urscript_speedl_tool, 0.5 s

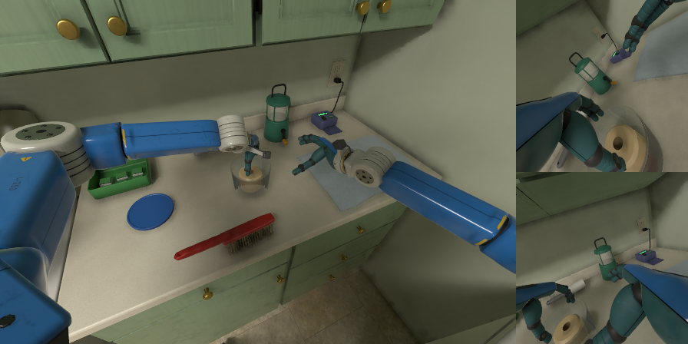R 114 413 505, -84 50 21, 24 0 97, 96, tips 15 -31 112, 21 124 112, 4 124 113. L -22 468 541, 1 100 9, -21 9 -97, 79, tips 15 0 124, 21 -94 125, 4 -94 125. Base. Camera 587, 0 69 72, 100 0 0

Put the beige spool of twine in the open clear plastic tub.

speedl(in_tool([0.000, -0.001, 0.000, 0.00, 0.00, 0.00]), a=5) # right
rq_move(0) # right
set_thumb([0.000, 0.000, 0.000]) # right
set_index([0.000, 0.000, 0.000]) # right
set_middle([0.000, 0.000, 0.000]) # right
speedl(in_tool([-0.023, 0.092, -0.170, 0.21, 0.01, 0.00]), a=5) # left
rq_move(45) # left
set_thumb([0.000, 0.000, 0.000]) # left
set_index([0.000, 0.000, 0.000]) # left
set_middle([0.000, 0.000, 0.000]) # left
set_base([0.000, 0.000, 0.000])
